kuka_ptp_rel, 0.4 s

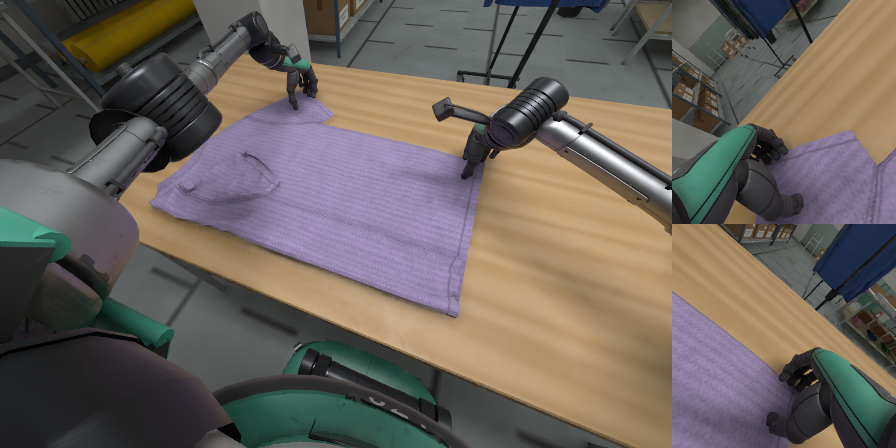R joints 73 29 -69 93 34 -77 60, 611 -67 15, 0 0 -100, 100 -2 0, 44, tips 15 18 124, 21 76 125, 4 79 125, -13 76 122, -28 78 109. L joints 87 28 -60 18 84 -53 -36, 738 393 17, 0 1 -100, -96 27 0, 56, tips 15 -12 125, 21 -82 125, 4 -82 126, -12 -83 121, -27 -85 109. Torso joints 189. Base. Head 22 48. Camera 152 29 420, 47 25 -85, 37 -93 -7

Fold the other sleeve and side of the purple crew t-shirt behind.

R: PTP_REL {A1 0.01, A2 0.12, A3 0.12, A4 0.07, A5 0.23, A6 -0.05, A7 -0.12}
R: GRIP(39.6)
R: SET_thumb({thumb_x 0.1, thumb_y -1.5, thumb_z 0.7})
R: SET_index({index_x 0.0, index_y -1.0, index_z 0.7})
R: SET_middle({middle_x 0.1, middle_y -4.2, middle_z 0.5})
R: SET_ring({ring_x 0.0, ring_y -6.3, ring_z 0.0})
R: SET_little({little_x -0.1, little_y -4.7, little_z -0.1})
L: PTP_REL {A1 -0.22, A2 0.40, A3 -0.09, A4 0.84, A5 -0.10, A6 -0.02, A7 0.49}
L: GRIP(56.7)
L: SET_index({index_x 0.0, index_y -1.1, index_z 0.0})
